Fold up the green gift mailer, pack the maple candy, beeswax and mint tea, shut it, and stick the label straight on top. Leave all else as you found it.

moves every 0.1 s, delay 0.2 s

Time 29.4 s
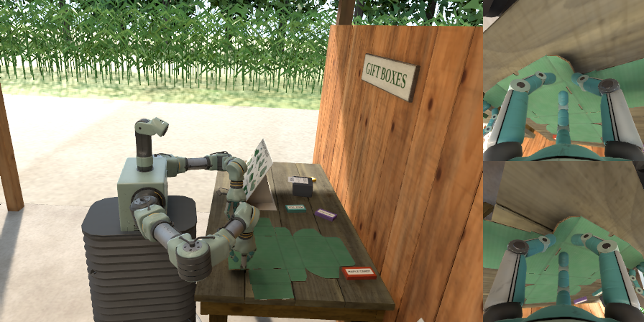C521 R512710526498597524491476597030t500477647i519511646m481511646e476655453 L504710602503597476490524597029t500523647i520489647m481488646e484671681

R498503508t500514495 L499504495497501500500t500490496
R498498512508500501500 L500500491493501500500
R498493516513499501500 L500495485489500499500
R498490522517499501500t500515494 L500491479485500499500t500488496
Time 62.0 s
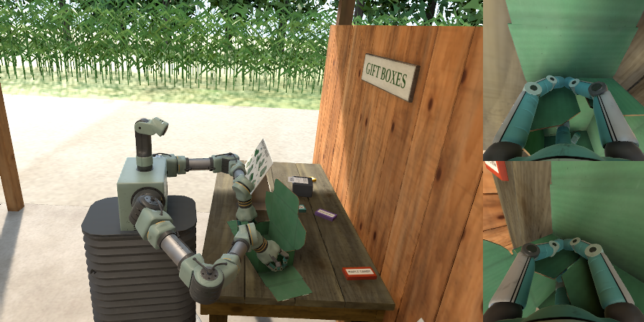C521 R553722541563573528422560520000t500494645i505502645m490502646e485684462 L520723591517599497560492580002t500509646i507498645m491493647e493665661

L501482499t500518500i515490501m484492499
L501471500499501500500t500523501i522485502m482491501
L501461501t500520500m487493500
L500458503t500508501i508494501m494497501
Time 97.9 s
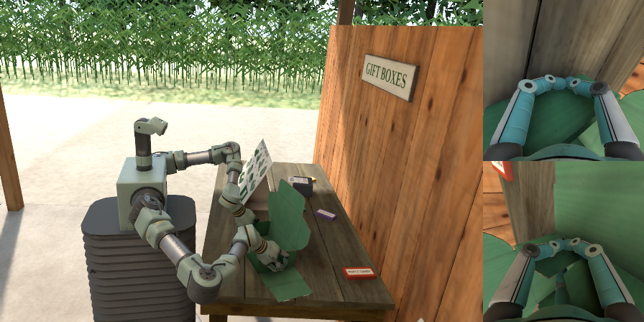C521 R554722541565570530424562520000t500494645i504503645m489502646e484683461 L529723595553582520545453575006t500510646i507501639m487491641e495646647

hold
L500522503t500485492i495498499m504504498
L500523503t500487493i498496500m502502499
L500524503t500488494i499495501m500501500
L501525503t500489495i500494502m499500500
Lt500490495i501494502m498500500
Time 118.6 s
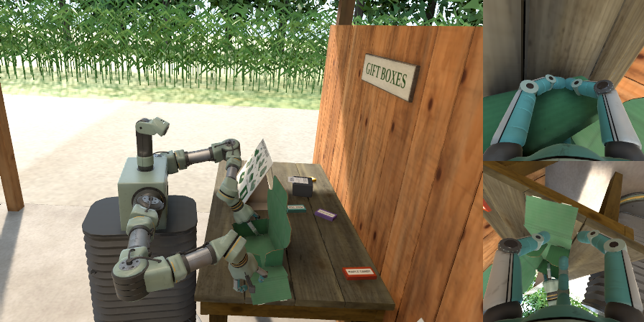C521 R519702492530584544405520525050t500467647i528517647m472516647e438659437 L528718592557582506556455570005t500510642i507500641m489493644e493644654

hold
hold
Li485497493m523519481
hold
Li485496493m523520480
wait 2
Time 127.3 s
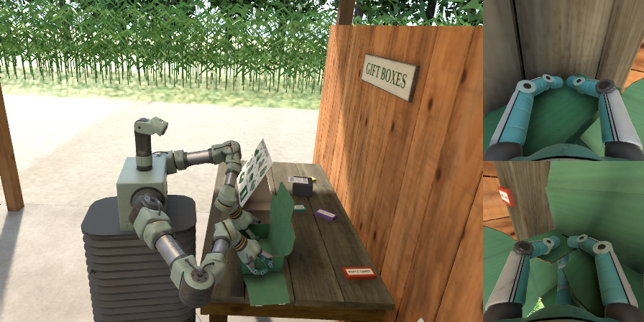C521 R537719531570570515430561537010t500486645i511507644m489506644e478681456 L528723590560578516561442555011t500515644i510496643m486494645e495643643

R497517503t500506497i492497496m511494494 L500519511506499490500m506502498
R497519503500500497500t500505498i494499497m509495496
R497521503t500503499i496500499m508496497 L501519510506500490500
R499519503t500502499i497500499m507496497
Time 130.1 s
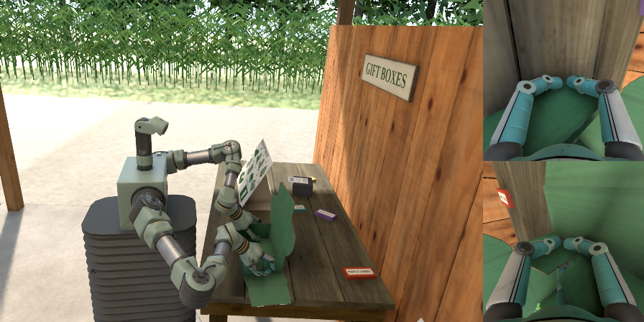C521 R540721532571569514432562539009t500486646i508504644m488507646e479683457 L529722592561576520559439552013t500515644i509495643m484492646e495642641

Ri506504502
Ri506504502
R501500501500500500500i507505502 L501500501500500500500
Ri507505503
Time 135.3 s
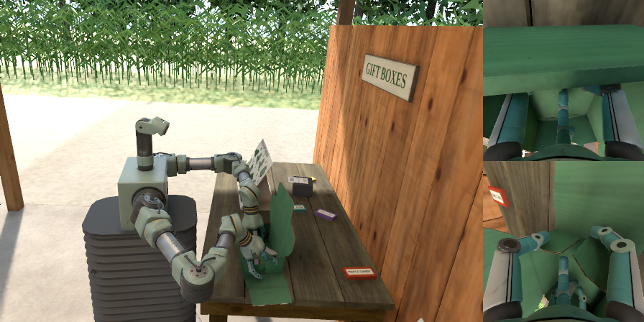C521 R536712530558580517421550537067t500467646i548534649m472516646e479672454 L527723571516597482578499563026t500523646i515491644m480488647e496659648

R488466470504497520500i483485498 Li510496505
R494478450507495522500 Li512496506
R500493435511494522500i495496499 Li513496506
R504505429513494521500 Lt500502501i514495506
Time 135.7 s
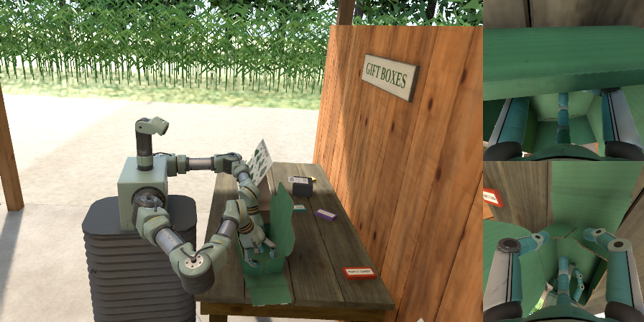C521 R531700524542589519413534535053t500467646i532519647m472516646e475664451 L527723571516597482578499563025t500522646i514490643m480488647e496659648

R505516433513495518500 Li516495507
R505524441512496516500 Lt500502502i517494507
R505531447511497514500 Li518493507
R506534451510497513500 Lt500502501i519492507
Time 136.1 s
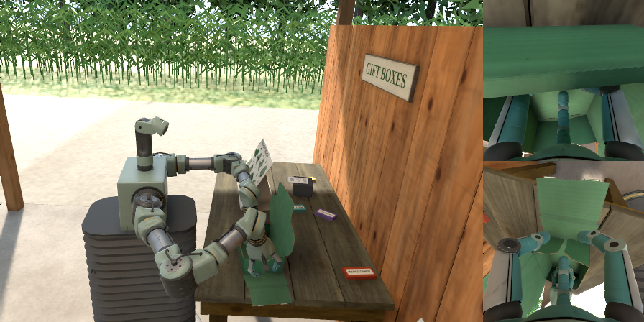C521 R533702503519593532406508532050t500467646i529517647m472516646e465664445 L527723571516597482578499563025t500522646i514491644m480488647e496659648

R505531458509498511500 Lt500503501i520492507
R503520473 Li521491507
Li522490507
Lt500503501i523490508
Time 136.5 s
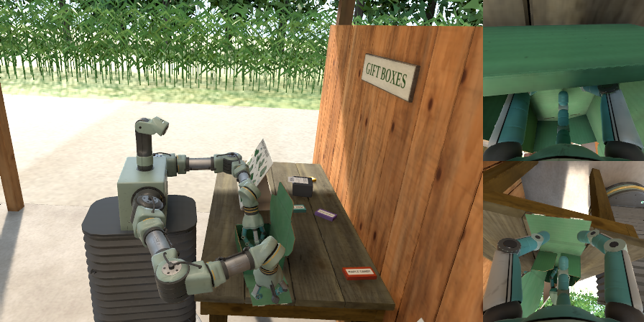C521 R534712488504590543405490529050t500467646i529517647m472516646e464667445 L527723570516597482578499563026t500522647i515491644m480488647e496659648

Li524489508
Li525488508
R499500501500500500500 Lt500502500i526488508
R498508503503499502500 Li527487508
R496517505507499504500 Li528487508
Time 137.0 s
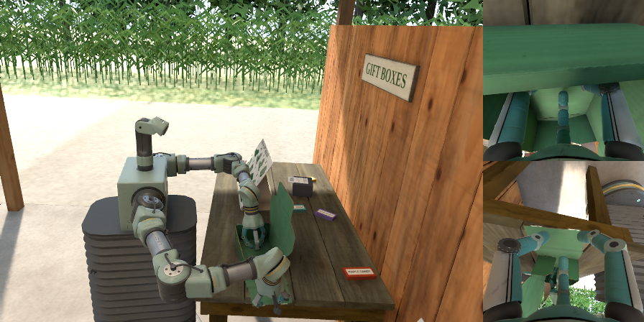C521 R535714486503590544405489529050t500467646i529517647m472516646e464667445 L527723570516597482578499563027t500524647i516491644m480488647e496659648

R495526507511499506500 Lt500499500i529486508
R495529508512499506500 Lt500498499i530486507
R496529507511499505500 Li531486507
R498527506509500503500 Li531485507
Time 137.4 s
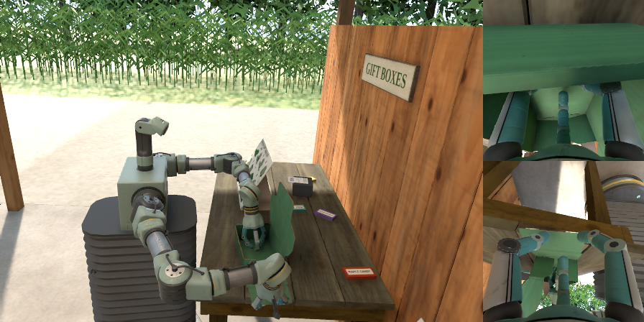C521 R534719487498586551405482527050t500467646i529517647m472516646e465670446 L527722570516597481578499563028t500525647i516491645m480488647e496659648

R498519508507500502500 Li532485507
R498511511506500501500
R498504513505500500500 Li533485507
R498501514505500500500 Li533484507
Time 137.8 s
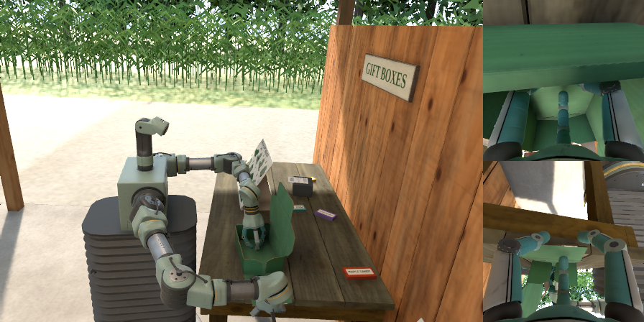C521 R533727489494581559406476524050t500467646i529517647m472516646e466673447 L527722570516597481578499563027t500523646i516490645m480488647e496659648

R497496513
R497491512 Li534484506
R498485510
R498479509e500491499 Li535484506
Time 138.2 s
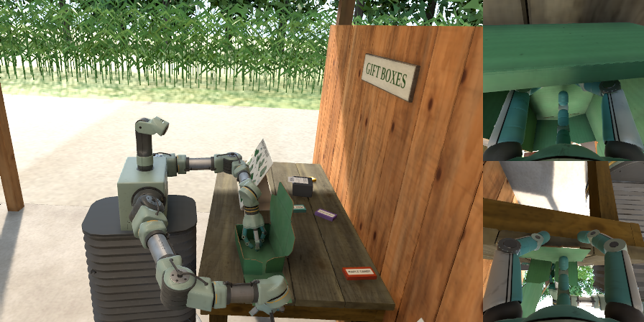C521 R532728493494577563406474523050t500467646i529517647m472516646e466674447 L527722570516597481578499563027t500523646i517490645m480488647e496659648

R498475507500499499500m499500501 Li535484506
R497472507500499498500 Li535483506
R498470508t500501500
R498468511500500498500m501500500
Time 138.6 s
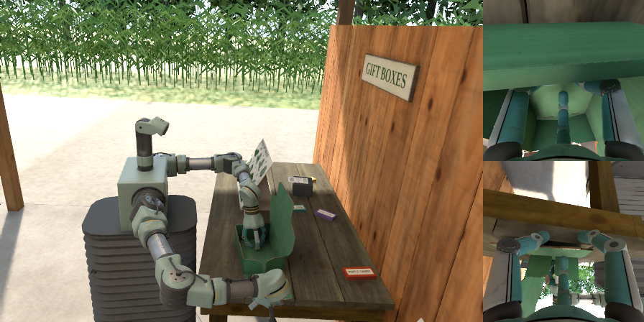C521 R531723495494577563406474523051t500466646i529517647m471516646e465672446 L528722570516597481578499563028t500523646i518490645m480488647e496659648

R498467514501500497500
R498467517501500496500 Li536483506
R498468520501500496500t500501501
R498469523501500495500 Li536483505
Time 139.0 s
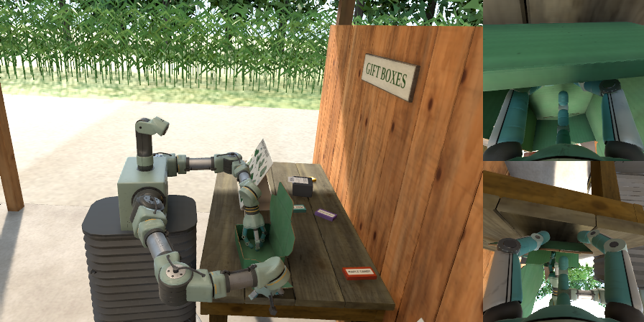C521 R531712499496577563406477523050t500467646i529517647m471517647e464668445 L528722570516597481578499563028t500523646i517489645m480488647e496659648

R498470527500500495500t500501500 Li537483505
R498470531500500495500
R498472536498500496500
R498473540497500498500
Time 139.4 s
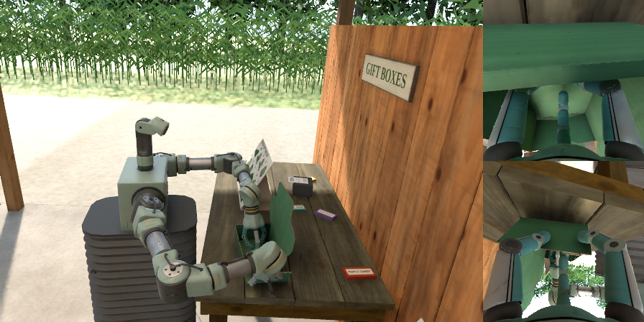C521 R530703506500577564404481523050t500467647i529517647m471517647e464667445 L528722570516597481578499563029t500523646i518489645m480488647e496659648

R497475544495500499500
R497478546494501499500
R496483549493501499500t500499500
R496489550493501499500i498501500e529494517
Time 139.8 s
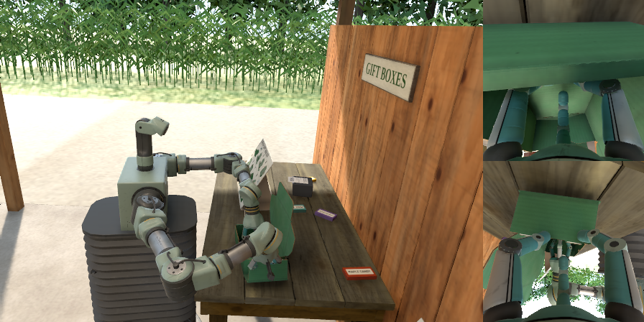C521 R530695518502579561404485524050t500468647i530516647m471517647e470665448 L528722570516597481578499563029t500523646i518489645m480488647e496659648

R496495550494501499500i499500500e530496519
R496501549495501499500e529496519
R495507548
R495510543 Li537484506
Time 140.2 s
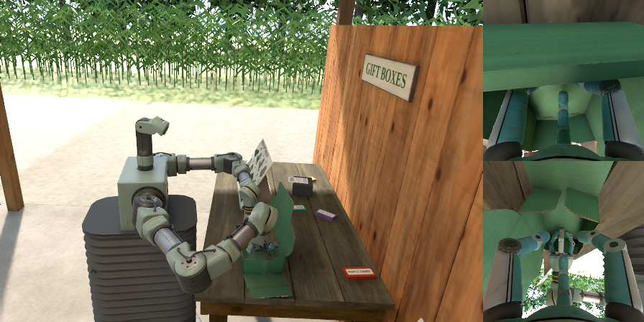C521 R528692533504583555404488526050t500467647i528517647m471517647e479664454 L528722570516597481578499563029t500523646i518489645m480488647e496659648

R497497521497501499500 Li537484506
R501481493495501499500
R504472462493501499500
R507473442493501499500
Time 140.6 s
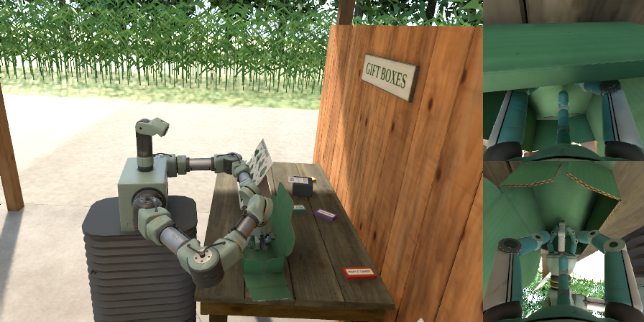C521 R527694544505585552404489527050t500467647i528516647m471517647e484663458 L528722570516597481578499563029t500523646i518489645m480488647e496659648

R509482429
R510491424496501499500
R510503424499500500500
R509514428
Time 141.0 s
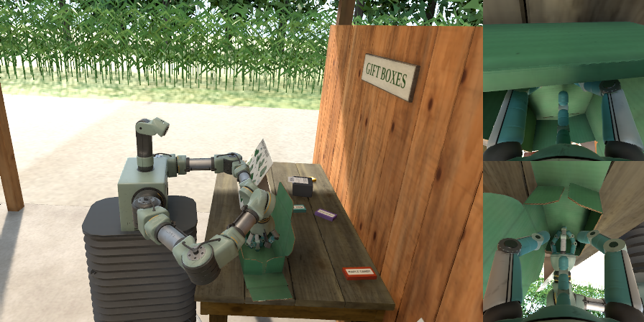C521 R530686526507588547404492529050t500467647i528516647m471517647e477659453 L528722570516597481578499563028t500523646i518490645m480488647e496659648

R509524432502499501500
R509529436503499501500
R506524453
R503514473
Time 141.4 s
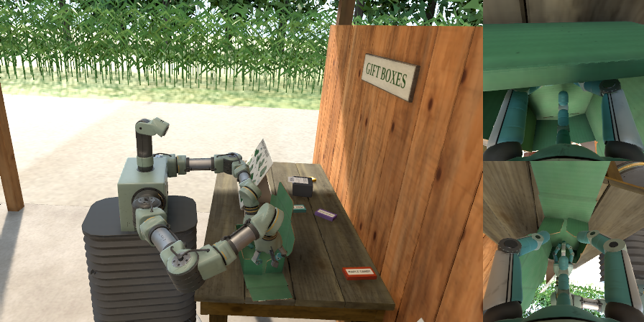C521 R534691503506588547404492528050t500467647i528516647m471517647e469662447 L528722570516597481578499563028t500523646i518490645m480488647e496659648

hold
hold
hold
hold
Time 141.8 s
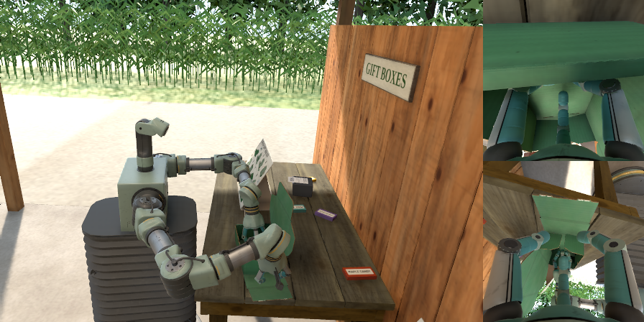C521 R536696494506587549404491527050t500467647i528516647m471517647e467663446 L528722570516597481578499563028t500523646i518490645m480488647e496659648

hold
hold
R499498502
hold
Li536484506
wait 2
R496504511501500499500t500508500i493496500m507496500
R492510520501500498500t500513500i489494500m511494500e493501497
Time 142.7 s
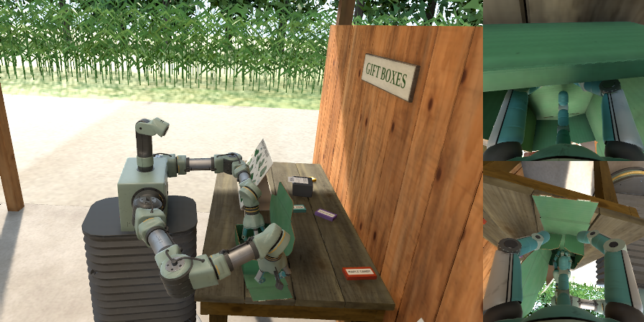C521 R536696494506587549404491528050t500467647i528516647m471517647e467663446 L528722570516597481578499563028t500523646i518490645m480488647e496659648

R488515529501500497500t500513500i489494500m511493500
R486516531501500496500t500512500i490494500m511494500
R486516532501500496500t500507497i492495496m509495496
R486516532501501496500t500503499i497498499m503498499
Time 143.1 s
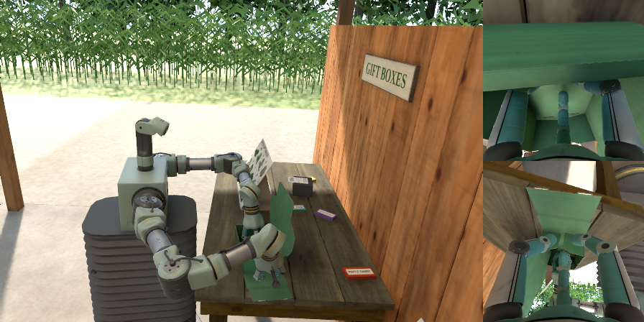C521 R533700501508586550404493528022t500482647i517510647m483510647e465664445 L528722570516597481578499563029t500523646i518489645m480488647e496659648

R487516532501501497500t500505498i494496497m507496497
R487517532502500497500t500512495i487492493m514492493 Li536485506
R489518529502500497500t500499500i500500501m500500501
R491520524t500503499i496498498m504497498
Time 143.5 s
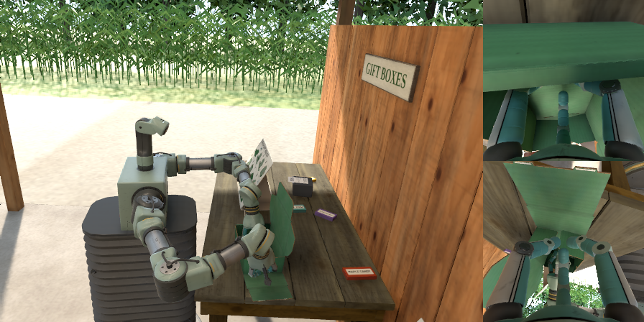C521 R528705511512585551404496528002t500490644i508504643m493504643e463665444 L528722570516597481578499563028t500523646i518490645m480488647e496659648

R495521518t500495503i505503504m494504503
R498521513500500500500
R502515515499500502500m495503503
R504508519499500504500
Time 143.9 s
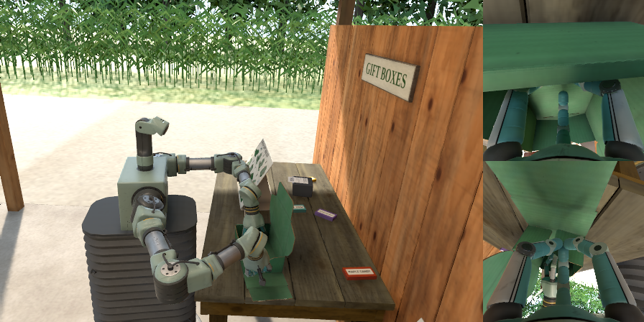C521 R526711517513584552404498528006t500488645i509505645m491505645e462667444 L528722570516597481578499563028t500523646i518490645m480488647e496659648

R504502524499499506500i501501500
R503499527498498507500
R500498527496495509500
R498497527494492510500
